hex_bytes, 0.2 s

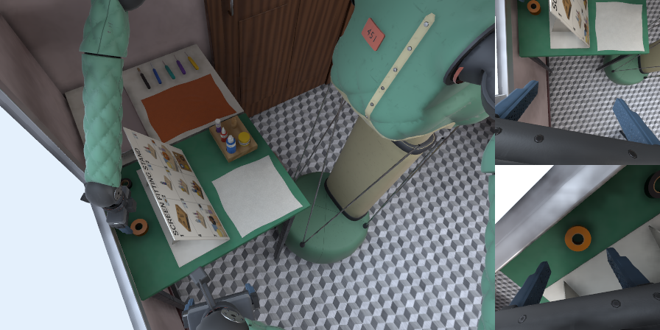R -378 958 339, 0 100 0, -9 0 100, 83. L -56 699 73, -10 91 39, 97 0 25, 110. Base. Camera 1880, 0 87 48, 100 0 0

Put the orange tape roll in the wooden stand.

8038028797F97F880238C8018027FF800800800000800800800
